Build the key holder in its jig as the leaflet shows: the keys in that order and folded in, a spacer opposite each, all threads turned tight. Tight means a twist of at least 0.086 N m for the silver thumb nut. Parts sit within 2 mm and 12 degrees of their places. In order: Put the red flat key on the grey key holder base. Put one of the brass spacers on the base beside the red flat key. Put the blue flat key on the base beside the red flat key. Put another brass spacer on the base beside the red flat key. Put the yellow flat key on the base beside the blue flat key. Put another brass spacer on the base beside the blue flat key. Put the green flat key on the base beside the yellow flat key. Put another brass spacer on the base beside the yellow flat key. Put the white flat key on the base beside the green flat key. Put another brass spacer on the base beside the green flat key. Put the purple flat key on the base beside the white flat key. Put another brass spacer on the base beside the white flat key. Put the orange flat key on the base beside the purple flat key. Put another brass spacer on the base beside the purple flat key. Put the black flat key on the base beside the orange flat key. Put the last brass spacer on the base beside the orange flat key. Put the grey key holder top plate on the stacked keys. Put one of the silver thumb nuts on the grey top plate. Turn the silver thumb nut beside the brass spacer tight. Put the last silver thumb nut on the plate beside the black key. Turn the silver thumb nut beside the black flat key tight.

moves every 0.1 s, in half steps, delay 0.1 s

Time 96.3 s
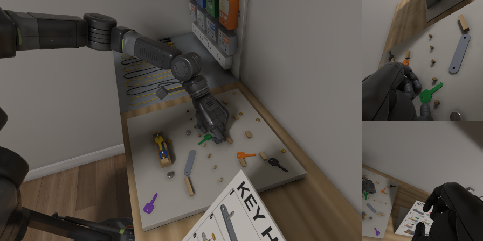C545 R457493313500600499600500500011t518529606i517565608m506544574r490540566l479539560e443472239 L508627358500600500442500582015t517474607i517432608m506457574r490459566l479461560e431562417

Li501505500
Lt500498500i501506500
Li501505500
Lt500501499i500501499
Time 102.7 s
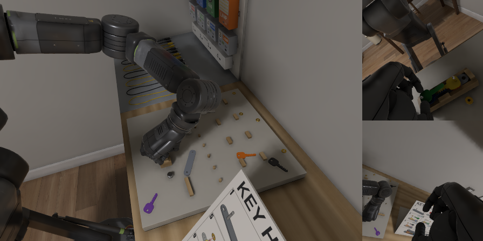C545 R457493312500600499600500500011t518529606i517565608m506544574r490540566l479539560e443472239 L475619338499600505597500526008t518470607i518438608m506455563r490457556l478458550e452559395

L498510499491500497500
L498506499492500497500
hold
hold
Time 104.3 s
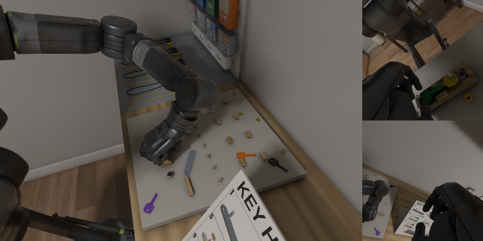C545 R457493312500600499600500500011t518529606i517565608m506544574r490540566l479539560e443472239 L475620338500600500597500525015t517474607i517432608m506457572r490459563l478460556e451560397

L499462497
L498444499500498500500r500500502
L497440501500494500500l500500502
L499456510502474501500
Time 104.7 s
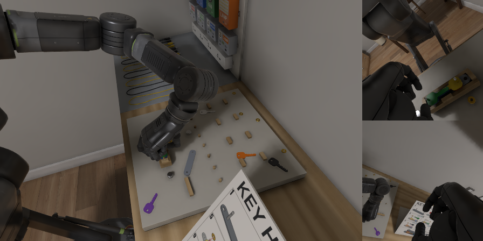C545 R457493312500600499600500500011t518529606i517565608m506544574r490540566l479539560e443472239 L475613338500600500597500526015t517474607i517432608m506457574r490460565l478460557e451558397

L502476518502452501500
L503494528500426500500l501501501e454494565
L505498535498406499500e436492581
L505498542498394499500e420490589
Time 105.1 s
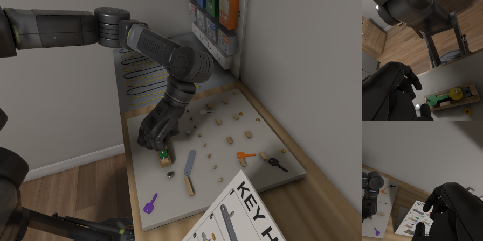C545 R457493312500600500600500500011t518529606i517565608m506544574r490540566l479539560e443472239 L476609343500600500575499566015t517474607i517432608m506457574r490459566l479461560e443555409

L505498542500394500500e414488582
L507498541500394500500e412482575
L508500539500394500500
L505522534498404499500
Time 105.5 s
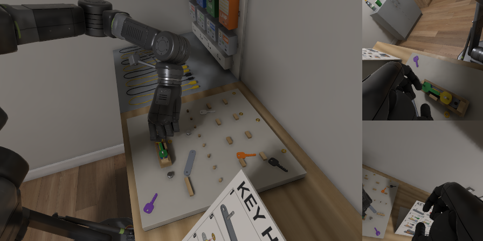C545 R457493313500600499600500500011t518529606i517565608m506544574r490540566l479539560e443473239 L478610352500600501514499599015t517474607i517432608m506457574r490459566l479461560e427552424

L503546528498422499500
L502560520500448500500
L501556509500472500500
L501538503501490498500
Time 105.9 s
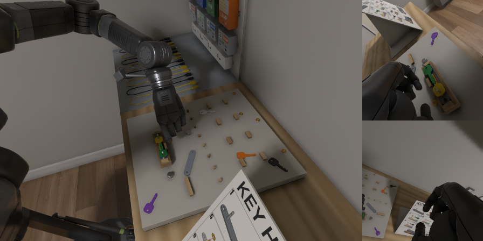C545 R457492313500600499600500500011t518529606i517565608m506544574r490540566l479539560e443473239 L478619356500600500475500597015t517474607i517432608m506457574r490459566l479461560e419553428

hold
L499502497
hold
L499498497500500500500
Lt500495500i500505500
L499504497t500498499i500502499
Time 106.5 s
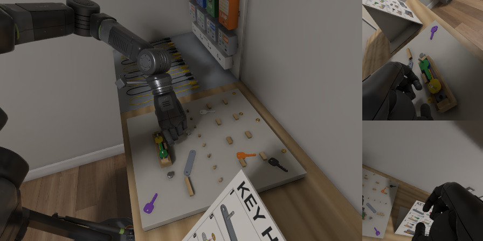C545 R457492312500600499600500500011t518529606i517565608m506544574r490540566l479539560e443473239 L479622356500600500474500596015t517474607i517432608m506457574r490459566l479461560e418554428

L499508497i500501500
L501512498t500500499i500501500
L501510498i500504499m500500499l500500499
L499512497t500498501i500501500m500499500l500501500
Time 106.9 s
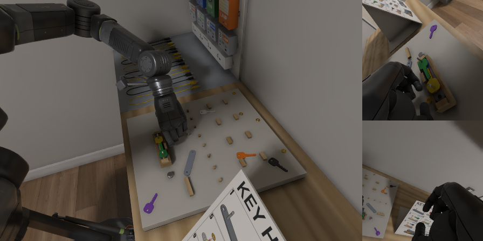C545 R457493312500600499600500500011t518529606i517565608m506544574r490540566l479539560e443473239 L479623356500600500474500596011t517472606i517434608m507457574r490459566l479461560e419554428

L499510497t500498500i500502499l500500499
L499512497t500498500i500500501m500500501l500500501
L499510497i500502500l500499500
L498510499i500500501
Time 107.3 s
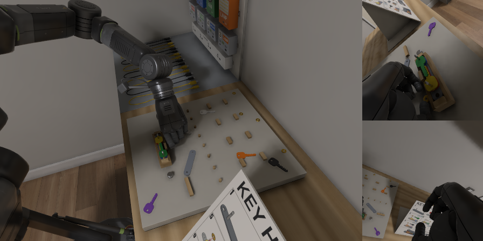C545 R457493312500600499600500500011t518529606i517565608m506544574r490540566l479539560e443473239 L479626356500600500474500596008t517470606i518437607m507456574r490459566l479461559e419555427

L500508500
L501506498
hold
L498496499i500499500
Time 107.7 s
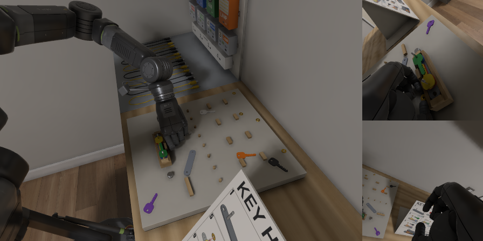C545 R457492312500600499600500500011t518529606i517565608m506544574r490540566l479539560e443473239 L479628356500600500474500596007t517469606i518437608m507457574r490459566l479460559e419556427

L498496499
hold
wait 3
Lt500496500i500505500
hold
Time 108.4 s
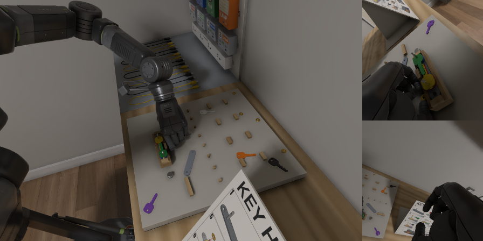C545 R457493312500600499600500500011t518529606i517565608m506544574r490540566l479539560e443473239 L479628356500600500474500596007t517469606i518436608m507457574r490459566l479460559e419556427

Li500505500
Lt500498500i500505500
Li500505500
Lt500501500i500501499
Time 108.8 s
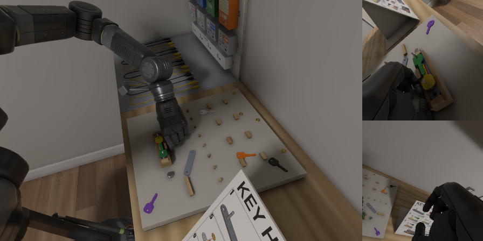C545 R457493312500600499600500500011t518529606i517565608m506544574r490540566l479539560e443473239 L479627356500600500474500596001t517466606i518443608m507457574r490459566l479460559e419556427

L498500499t501500499i501502498m500500499
Lt501497498i501504497m500500497r500500497l500500498
L499502497t501495497i501505497
Lm500500497r500500497l501500497
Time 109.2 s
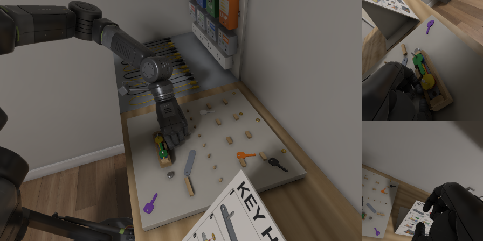C545 R457493312500600499600500500011t518529606i517565608m506544574r490540566l479539560e443473239 L479628356500600500474500596001t518466606i519444607m507457572r490459564l478460558e419556427

L499502497t500493497i501506498m500500497r500500497
Lm500500497l501499498
Lt500494497m500500497r500500497l500500498
Lm500500497l500500498
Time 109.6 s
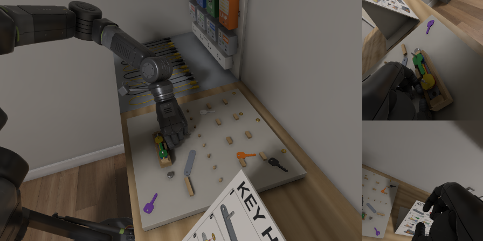C545 R457492312500600499600500500011t518529606i517565608m506544574r490540566l479539560e443473239 L479628356500600500474500596001t518466606i519444608m507457569r490459561l479460555e419556427

Lm500500497r500500497l500500498
hold
Lm500500497r499499498l500499498
L499498497t500495497i500504498
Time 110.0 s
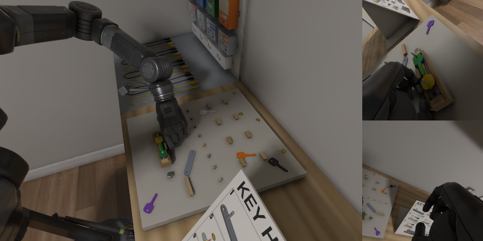C545 R457492312500600499600500500011t518529606i517565608m506544574r490540566l479539560e443473239 L479628356500600500474500596001t518466606i519444608m507457565r491460558l479460553e419556427

Lt500498499i500502499m500499500r500500501l501500500
Lt500501500i500499500m500500502l500501501
Lt500502500
Lt500503500i500498500
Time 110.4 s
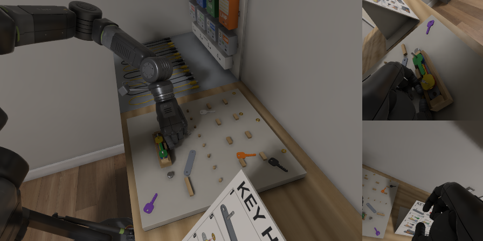C545 R457493312500600499600500500011t518529606i517565608m506544574r490540566l479539560e443473239 L479628356500600500474500596001t518466606i519444608m507456565r490459558l479460553e419556427

Lt500503500i500497500
Lt500503500i500495500
Lt500501500
L501496498i499497500m500500502r500500501l501500502
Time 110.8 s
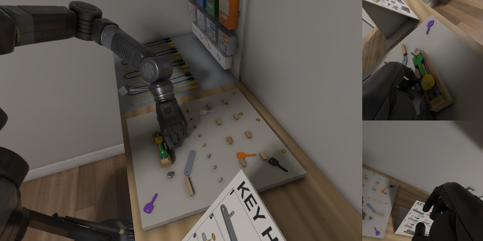C545 R457492312500600499600500500011t518529606i517565608m506544574r490540566l479539560e443473239 L479628356500600500474500596008t518470606i519439608m507456566r490459559l478460553e419556427

L500478500t500499500i499498500m500500505r500500503l500500503
L498458499m500500506r500500504l500500503
L498460499m500500505r500500504l500500503
Lm499500503r500499503
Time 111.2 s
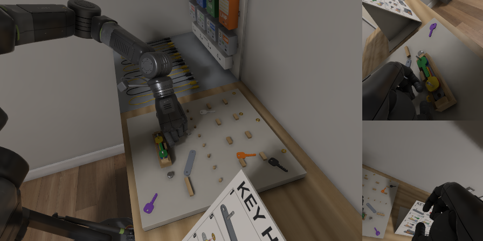C545 R457493313500600499600500500011t518529606i517565608m506544574r490540566l479539560e443473239 L479623356500600500474500596008t518470606i518437608m507457571r490460562l478460556e418555428

Lm499500502r500500502l500500502
Lr500500502
hold
L499500497l501500501
L496504499l501501501
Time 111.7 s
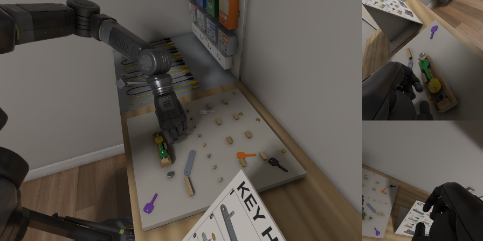C545 R457493312500600499600500500011t518529606i517565608m506544574r490540566l479539560e443473239 L479622356500600500474500596008t518469606i518437608m506457573r490459565l478460558e418554428

L494508498
L494510498
L496512499
L496512499
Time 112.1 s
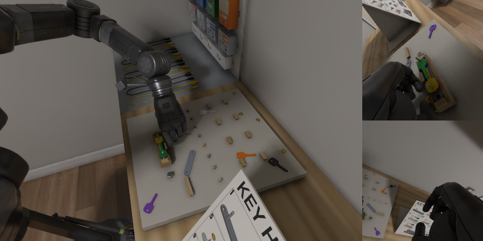C545 R457492312500600499600500500011t518529606i517565608m506544574r490540566l479539560e443473239 L478624356500600500474500596008t518469606i518437608m506457574r490459566l479461559e418555428

L499512497
L499510497
L499510497
L499510497
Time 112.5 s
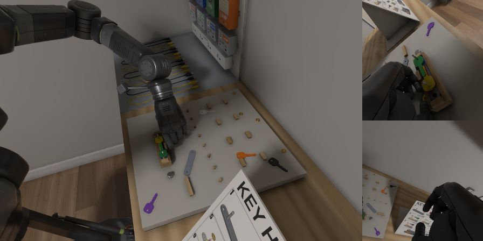C545 R457493312500600499600500500011t518529606i517565608m506544574r490540566l479539560e443473239 L478627356500600500474500596008t518469606i518437608m506457574r490459566l479461559e418556428

L499508497
L499506497
hold
L498498499
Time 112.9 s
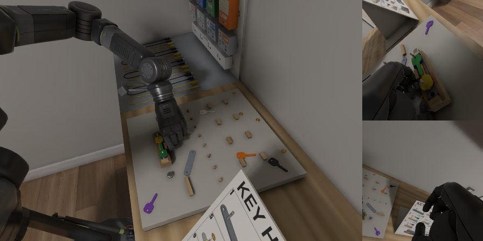C545 R457492312500600499600500500011t518529606i517565608m506544574r490540566l479539560e443473239 L478628356500600500474500596007t518469606i518437607m506457574r490459566l479461559e418556427

Li500500501
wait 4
Lt500495500i500505500
hold
hold
Li501505500
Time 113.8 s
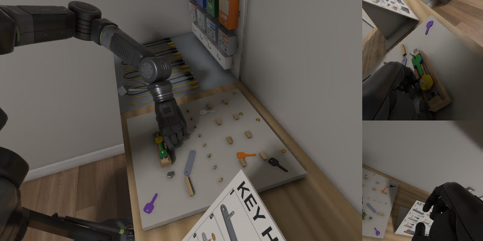C545 R457492312500600499600500500011t518529606i517565608m506544574r490540566l479539560e443473239 L478628356500600500474500596003t518466606i518439608m506457573r490459566l479461559e418556427

Lt500499500i501505500
Lt500499500i501505500
Lt500501499i500501499
Lt500498497i500503497m500500498r500500498l500499498
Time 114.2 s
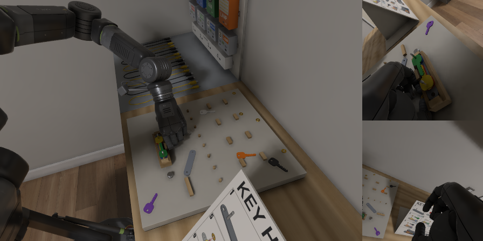C545 R457492312500600499600500500011t518529606i517565608m506544574r490540566l479539560e443473239 L478627356500600500474500596001t518465607i519443609m506457574r490459566l479461559e418556427

Lt501495496i501505496m501500497r500500497l501500497
Li501504498l501500497
Lt501494498i501506498m500500497r499500497l501500497
Lm500500497r499500497
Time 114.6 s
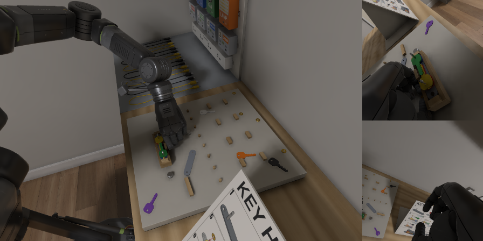C545 R457493313500600499600500500011t518529606i517565608m506544574r490540566l479539560e443473239 L478628356500600500474500596001t518465605i519442607m507457571r491459563l479461557e418556427

L499500497m500500497l500500498
Lm500500497r500499497l500500498
hold
Lm500500497r500499497l500499498
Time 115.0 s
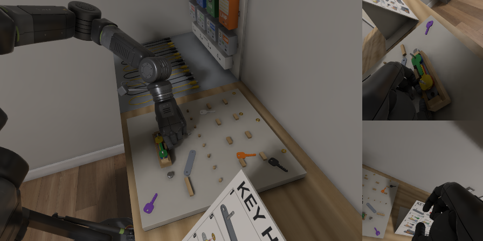C545 R457492312500600499600500500011t518529606i517565608m506544574r490540566l479539560e443473239 L478628356500600500474500596001t518466606i519443608m507457567r490459560l479461554e418556427

hold
hold
L499498497t500496498i500503498
Lt500499500i500501500m500500501r500500501l500500501
Lt500501500i500499500
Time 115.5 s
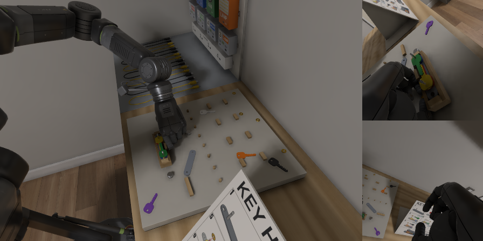C545 R457493312500600499600500500011t518529606i517565608m506544574r490540566l479539560e443473239 L478628356500600500474500596001t518466606i518443608m507457564r490459557l479460552e418556427

Lt500502500i500498500
Lt500503500i500497500
Lt500504500i500496500
Lt500502500i499496500
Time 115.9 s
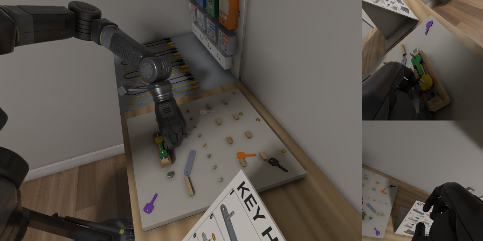C545 R457493313500600499600500500011t518529606i517565608m506544574r490540566l479539560e443473239 L478628356500600500474500596003t518467606i518441608m507457565r490459558l478460553e418556427

hold
L501488498m500500503r500500502l500500501
L500466500i500499500l500500502
L500456500m500500504r500500503l501502503
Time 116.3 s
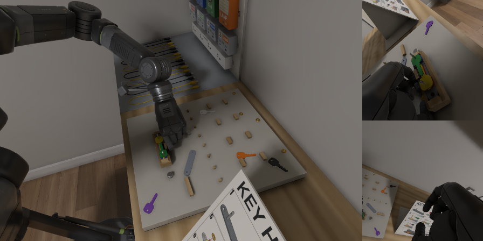C545 R457493312500600499600500500011t518529606i517565608m506544574r490540566l479539560e443473239 L478627356500600500474500596007t518469606i518437608m507457566r490459559l478460553e418556427

L498468499m500500505r500500503l501502503
Lm500500505r500500503l501501503
hold
Lr500500502l500500502
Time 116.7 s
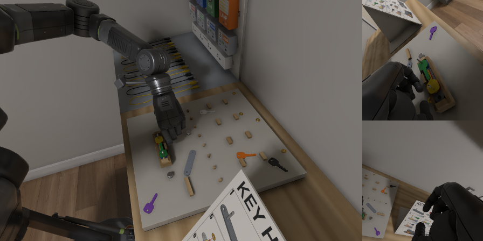C545 R457492312500600499600500500011t518529606i517565608m506544574r490540566l479539560e443473239 L478622356500600500474500596007t518469606i518437608m507457573r490459563l479461558e418554428

Lr500500502
Lm500500501
L499500497r500501501l500499501
L499504497r500501501
L497510497
L496512499
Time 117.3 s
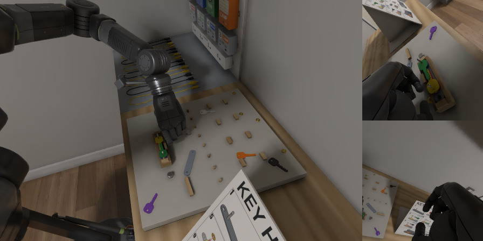C545 R457492312500600499600500500011t518529606i517565608m506544574r490540566l479539560e443473239 L478622356500600500474500596007t518469606i518437608m507457574r490460566l478461559e418554428

L496512499
L498510499
L499510497
L499510497
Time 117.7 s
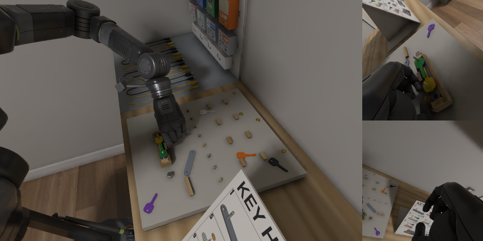C545 R457493312500600499600500500011t518529606i517565608m506544574r490540566l479539560e443473239 L477625356500600500474500596007t518469606i518437608m507457574r490460566l478461560e418555428

L499510497
L499510497
L501508498
L499506497
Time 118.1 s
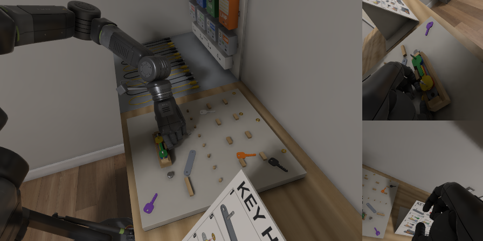C545 R457493312500600499600500500011t518529606i517565608m506544574r490540566l479539560e443473239 L477627356500600500474500596007t518469606i518437608m507457574r490460566l478461560e418556428

hold
L499498497
hold
Li500500501
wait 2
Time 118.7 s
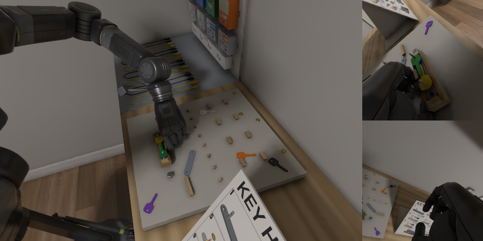C545 R457493312500600499600500500011t518529606i517565608m506544574r490540566l479539560e443473239 L478628356500600500474500596007t518469606i518437607m507457574r490460566l478461560e418557427

hold
L498498499t500498500i500502500
Lt499495500i500505500
hold
Lt500497500i501505500
Lt500498500i500505500
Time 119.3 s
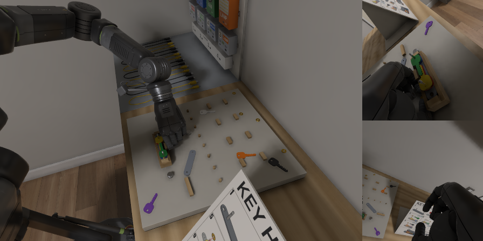C545 R457493312500600499600500500011t518529606i517565608m506544574r490540566l479539560e443473239 L477628356500600500474500596001t517465606i518441608m507457574r490460566l478461560e418557428

Lt500503500i500501500
Lt500500498i500502498m500500499r500500499l501500499
L500502500t501497497i501504497m500500497r500500497l501500497
Lt501494497i501506497
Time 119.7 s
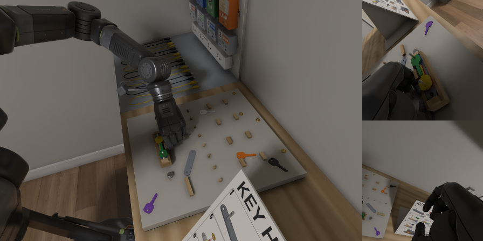C545 R457493312500600499600500500011t518529606i517565608m506544574r490540566l479539560e443473239 L477628356500600500474500596001t517466606i519443607m507457574r490460565l479461559e418557428

Lt501494498m500500497r500500497l501500497
Lm500500497r500500497l500500498
Lm500500497l500500498
Lm500500497r500500497l500500498
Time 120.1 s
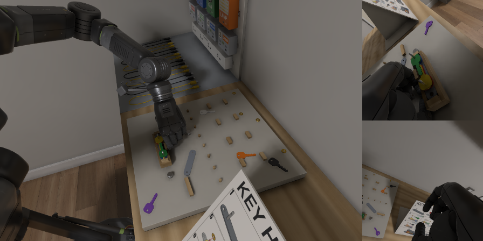C545 R457492312500600499600500500011t518529606i517565608m506544574r490540566l479539560e443473239 L478628356500600500474500596001t518466606i519443607m507457569r490460561l479461555e418557428

hold
Lm500500497r500499497l500499498
hold
Lm500500497l500499498
Lm500499498r499499499
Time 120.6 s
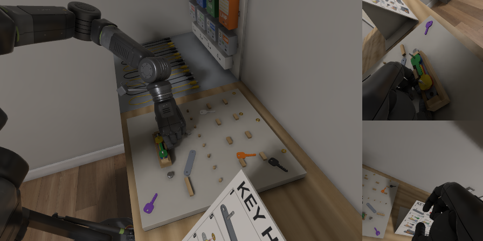C545 R457492312500600499600500500011t518529606i517565608m506544574r490540566l479539560e443473239 L478628356500600500474500596001t518466606i519443607m507457565r490459558l479460552e418557428

L499498497t500497499i500503499m500500499r500499499
Lt500499500i500501500m500500501r500500501l500500501
Lt500501500i500499500
Lt500502500i500498500r500501501
Lt500503500i500497500m500500501
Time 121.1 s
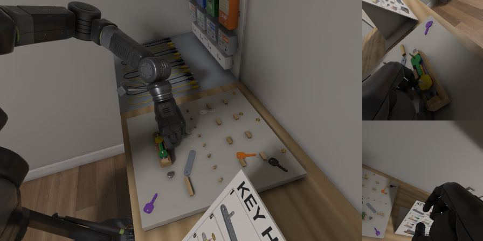C545 R457493313500600499600500500011t518529606i517565608m506544574r490540566l479539560e443473239 L477628356500600500474500596002t518467606i519443607m507457565r490459558l478459553e418557428

Lt500503500i499496500
Li499496500
hold
L501488498i500499500
